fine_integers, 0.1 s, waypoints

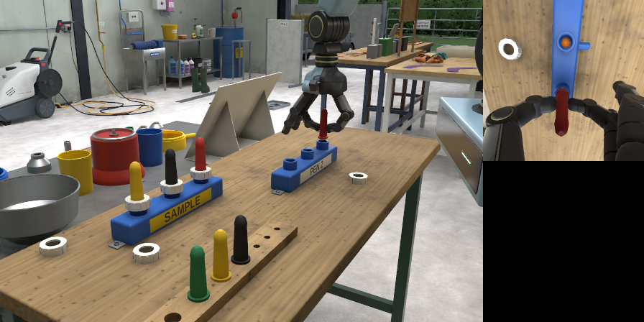R 406 -441 98, 0 0 -100, 95 -32 0, 15, tips 0 -22 157, 30 98 175, 0 16 160, -30 98 175. Base. Camera 348 837 425, 21 -93 -31, -98 -22 0
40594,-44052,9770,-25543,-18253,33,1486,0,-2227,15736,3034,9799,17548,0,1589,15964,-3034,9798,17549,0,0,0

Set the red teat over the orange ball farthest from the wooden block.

40597,-44030,8625,-25381,-18433,-32,44,0,-1725,15527,3034,9789,17555,0,767,15560,-3034,9789,17556,-77,0,10
